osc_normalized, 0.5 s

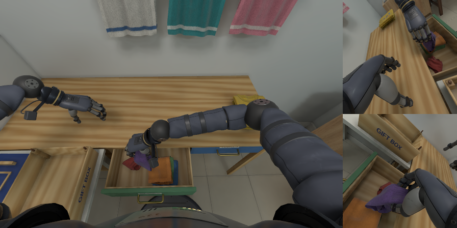R 341 140 851, 0 0 -100, 2 100 0, 43, tips 16 18 124, 21 76 125, 4 76 125, -12 70 122, -27 72 109. L 460 350 953, 0 0 -100, -19 98 0, 88, tips 15 5 124, 21 -98 125, 4 -98 125, -12 -98 122, -27 -95 107. Base. Head 0 54. Camera 123 0 1464, 58 0 -81, 0 -100 0

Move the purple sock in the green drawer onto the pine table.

[-0.188, 0.276, -0.062, 0.000, 0.000, 0.000, -0.06, -0.006, -0.023, 0.000, 0.000, 0.026, 0.000, 0.000, 0.025, 0.000, 0.000, 0.062, 0.001, -0.001, 0.052, 0.001, 0.000, 0.000, 0.000, 0.000, 0.000, 0.000, -0.84, 0.000, 0.000, 0.000, 0.000, 0.000, 0.000, 0.000, 0.000, 0.000, 0.000, 0.000, 0.000, 0.000, 0.000, 0.000, 0.000, 0.000, 0.000, 0.000, 0.000]
